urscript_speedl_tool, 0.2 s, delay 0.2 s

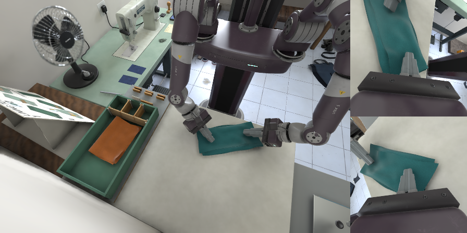R 116 636 303, 56 70 -45, -76 21 -62, 0. L 271 636 325, -64 68 36, 31 -20 93, 0. Base. Camera 657, -3 84 54, 100 4 0

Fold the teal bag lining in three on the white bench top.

speedl(in_tool([0.013, 0.019, 0.006, 0.21, -0.08, -0.22]), a=5) # right
rq_move(255) # right
speedl(in_tool([0.027, 0.032, 0.038, 0.21, 0.06, -0.23]), a=5) # left
rq_move(255) # left
set_base([0.000, 0.000, 0.00])
